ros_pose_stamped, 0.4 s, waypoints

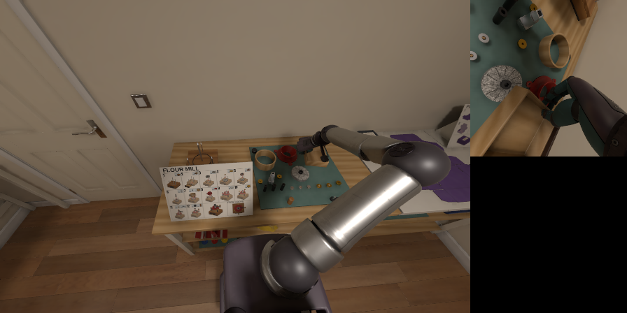R 591 -300 162, 33 -47 -82, 33 87 -37, 1, tips 15 37 124, 23 54 125, 6 54 125, -10 43 55, -22 42 51. Base. Camera 20 145 828, 65 -5 -76, -8 -100 0
pose: {position: {x: 0.5905, y: -0.3002, z: 0.1622}, orientation: {x: 0.126, y: 0.945, z: -0.221, w: 0.206}}
gripper: {position: 0.0013}
thumb: {thumb_x: 0.0146, thumb_y: 0.0375, thumb_z: 0.1243}
index: {index_x: 0.0234, index_y: 0.0540, index_z: 0.1253}
middle: {middle_x: 0.0063, middle_y: 0.0536, middle_z: 0.1248}
ring: {ring_x: -0.0100, ring_y: 0.0434, ring_z: 0.0554}
little: {little_x: -0.0220, little_y: 0.0417, little_z: 0.0506}
base: {forward: 0.0000, left: 0.0000, turn_left: 0.000}

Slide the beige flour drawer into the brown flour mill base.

pose: {position: {x: 0.5981, y: -0.2120, z: 0.1696}, orientation: {x: 0.364, y: 0.880, z: -0.269, w: 0.148}}
gripper: {position: 0.0000}
thumb: {thumb_x: 0.0158, thumb_y: 0.0523, thumb_z: 0.1190}
index: {index_x: 0.0222, index_y: 0.0459, index_z: 0.1223}
middle: {middle_x: 0.0060, middle_y: 0.0488, middle_z: 0.1221}
ring: {ring_x: -0.0104, ring_y: 0.0428, ring_z: 0.0555}
little: {little_x: -0.0215, little_y: 0.0417, little_z: 0.0510}
